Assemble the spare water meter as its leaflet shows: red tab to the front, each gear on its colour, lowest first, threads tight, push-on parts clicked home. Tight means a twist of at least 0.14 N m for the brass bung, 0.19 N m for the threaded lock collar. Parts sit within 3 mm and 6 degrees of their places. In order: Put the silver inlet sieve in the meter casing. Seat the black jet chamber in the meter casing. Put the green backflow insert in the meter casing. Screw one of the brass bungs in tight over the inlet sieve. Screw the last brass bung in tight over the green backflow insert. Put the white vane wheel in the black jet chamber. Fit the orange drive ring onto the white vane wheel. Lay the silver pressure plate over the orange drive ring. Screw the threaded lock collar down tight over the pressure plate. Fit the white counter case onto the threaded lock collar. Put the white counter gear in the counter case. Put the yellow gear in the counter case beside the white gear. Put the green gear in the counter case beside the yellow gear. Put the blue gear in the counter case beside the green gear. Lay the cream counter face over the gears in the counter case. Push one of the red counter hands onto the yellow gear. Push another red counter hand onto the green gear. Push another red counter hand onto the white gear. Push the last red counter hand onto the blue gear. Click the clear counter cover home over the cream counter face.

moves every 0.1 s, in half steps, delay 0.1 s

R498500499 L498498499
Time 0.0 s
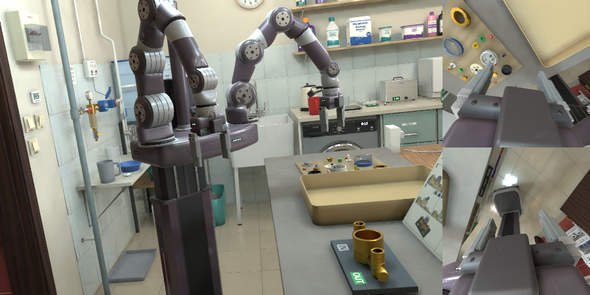C511 R486568539500600500421500439094e456455569 L605576654500600500422500438094e558466648

B503499495
B510497481
B519493463
B527490449
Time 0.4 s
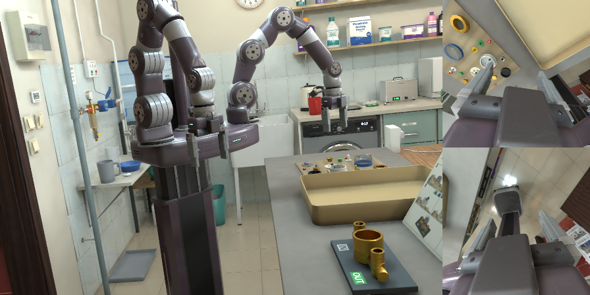C511 R483568535500600499418500443094e455455565 L608575644500600500418500442094e561466639

R499502488 L499498488 B532488440
B533488437
B531489442
B525491453
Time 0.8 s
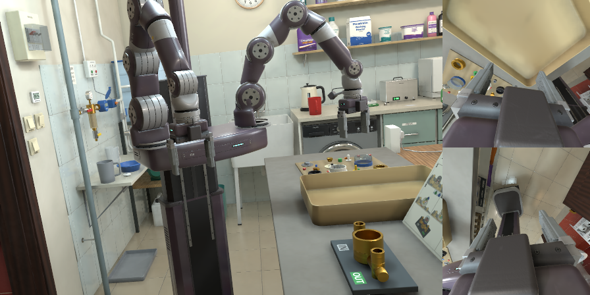C511 R471568518500600500409500459094e448455555 L613576602500600501409500458094e566466608

B517493468
B507497486
hold
hold
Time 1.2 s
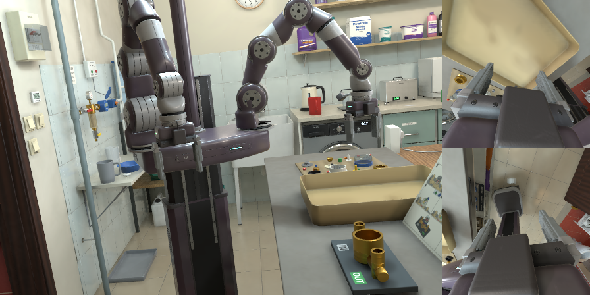C511 R465568514500600500407500464094e445455552 L612575590500600501407500463094e566466598

hold
hold
hold
hold
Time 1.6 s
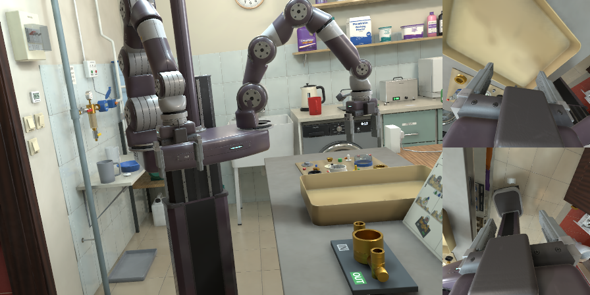C511 R466568515500600500407500464094e446455552 L613576591500600500407500463094e566466598

hold
hold
hold
L496510525500484500460
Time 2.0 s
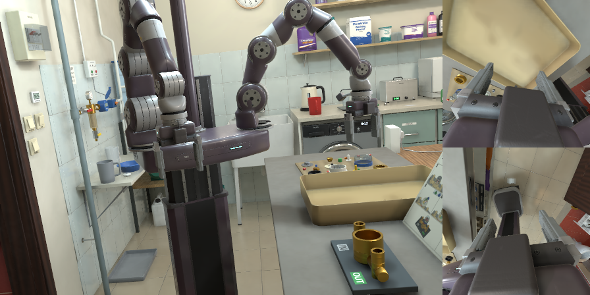C511 R466568515500600500407500464094e446455552 L613575591500600500407500463094e566466598

L492522550500466500460
L491536579500448500460
L489546603501436498474
L489552616501430498500
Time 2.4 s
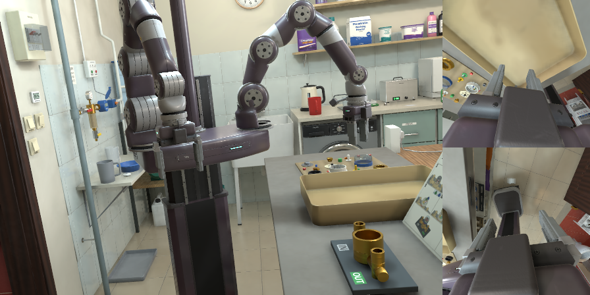C511 R466568515500600500407500464094e446455552 L612583606500600500426500433032e570469606

L487552620501428498500
L487552620503430499500
L486552619503430499500
L487552617503430499500
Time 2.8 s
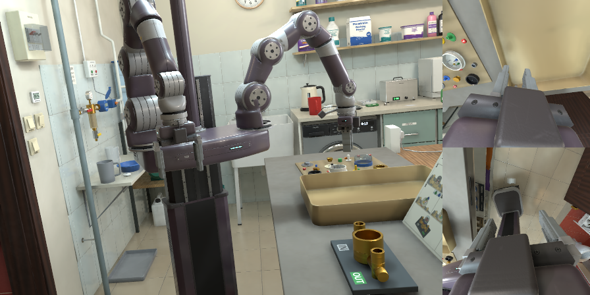C511 R466568515500600500407500464094e446455552 L610595632500600499470499405032e575477622

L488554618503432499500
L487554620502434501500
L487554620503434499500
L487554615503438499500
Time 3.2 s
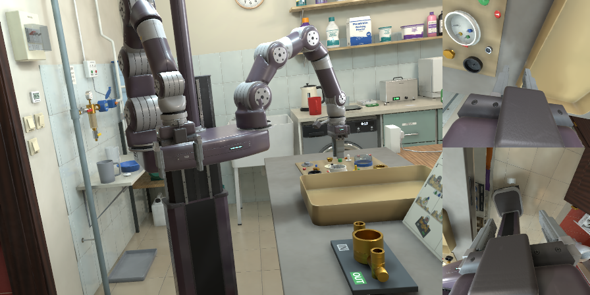C511 R466568515500600500407500464094e446455552 L608608658500600499520499402032e578489640

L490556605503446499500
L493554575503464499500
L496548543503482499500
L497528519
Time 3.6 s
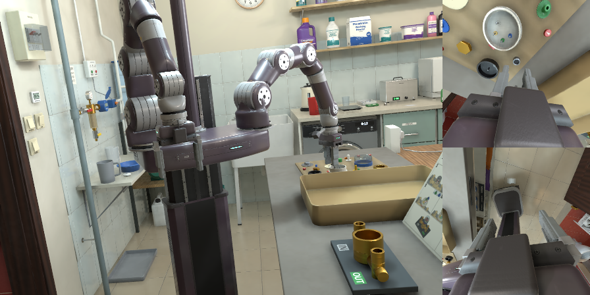C511 R466568515500600500407500464094e446455552 L606620674500600498547499412032e578502651

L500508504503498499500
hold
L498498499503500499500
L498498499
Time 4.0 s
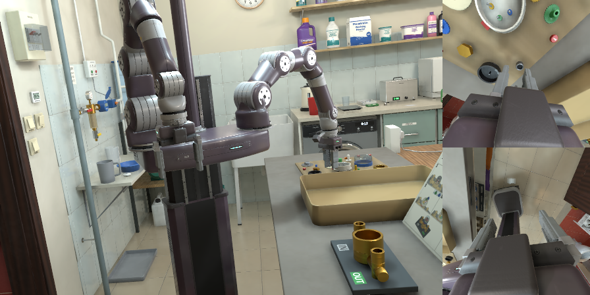C511 R466568515500600500407500464094e446455552 L606621675500600500548500412032e578504652

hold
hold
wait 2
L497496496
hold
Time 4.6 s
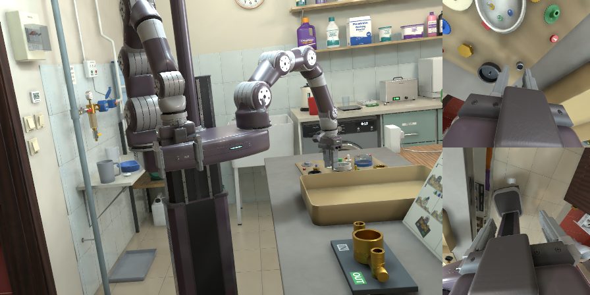C511 R466568515500600500407500464094e446455552 L606621675500600500547500412032e578503651

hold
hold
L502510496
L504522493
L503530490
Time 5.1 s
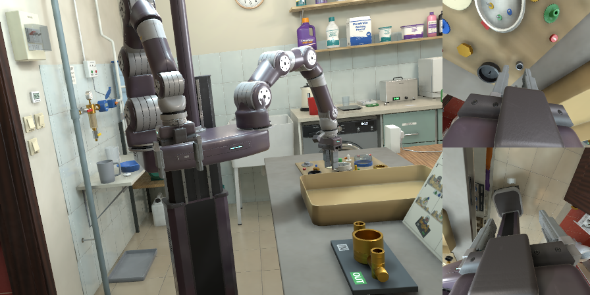C511 R466568515500600500407500464094e446455552 L607623674500600500547500412032e579505651

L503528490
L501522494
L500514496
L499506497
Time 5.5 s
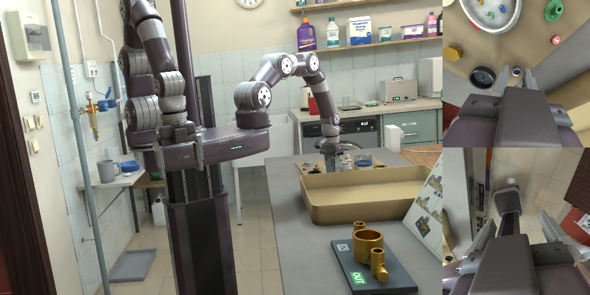C511 R466568515500600500407500464094e446455552 L607628673500600500548500412032e580510652

L498500499
hold
hold
L499498497500500500477
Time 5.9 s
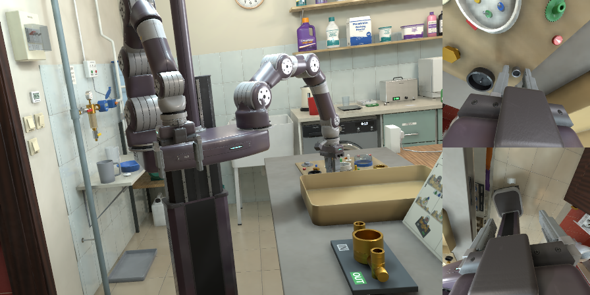C511 R466568515500600500407500464094e446455552 L607629673500600500547500412032e580510652

hold
hold
hold
hold
hold
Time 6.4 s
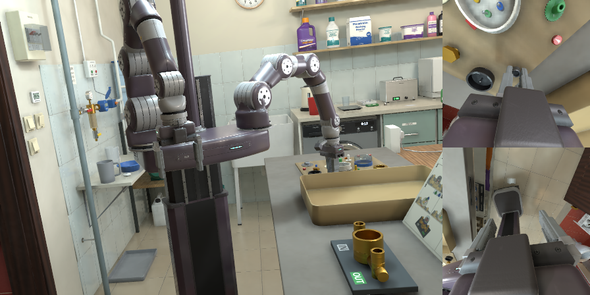C511 R466568515500600500407500464094e446455552 L607629673500600500547500412018e580510652

L498472499
L498442495
L498418470500506500500
L499412436499510502500
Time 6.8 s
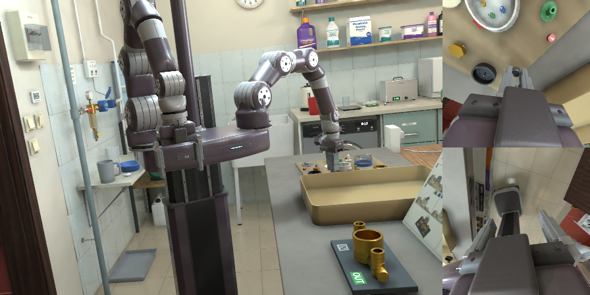C511 R466568515500600500407500464094e446455552 L607619671501600501546500411018e579500648

L501432403499514502500
L503460377497514501500
L504480367497514501500
L502488366497516501500
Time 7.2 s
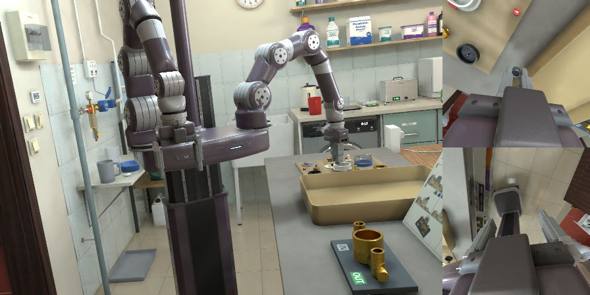C511 R466568515500600500407500464094e446455552 L608608647500600501537501407018e579488633

L502490366497518501500
L500492365497520501500
L499494364498522499500
L497494363497522501500
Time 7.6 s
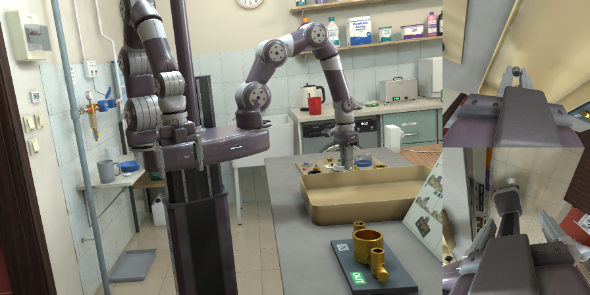C511 R466568515500600500407500464094e446455552 L608607618500600501523501403018e582484614

L493496366497524501500
L489496366497526501500
L482494365497526501500
L477494366497526501500
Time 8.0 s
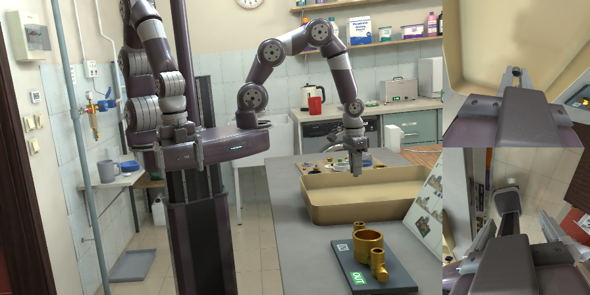C511 R466568515500600500407500464094e446455552 L606606589500600501505501400018e580483594

L472494368497524501500
L466494370496522500500
L462494370496522500500
L458494372497522501500
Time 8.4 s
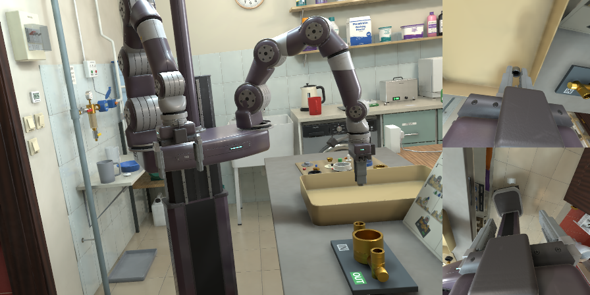C511 R466568515500600500407500464094e446455552 L599605561501600501487501401018e574483575

L456494371497520501500
L456494371497518501500
L458494372497516501500
L458494372497514501500
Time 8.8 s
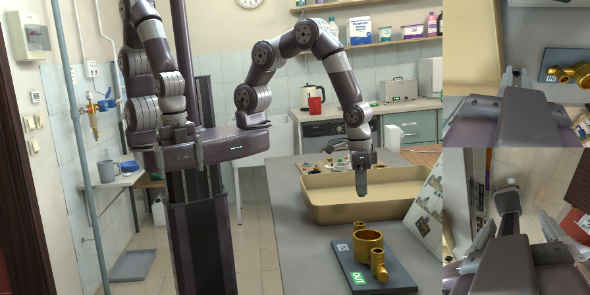C511 R466568515500600500407500464094e446455552 L590604533501600501474501403018e566486560

L457496374499516502500
L460500382497518501500
L468514409497516501500
L480524442497512501500
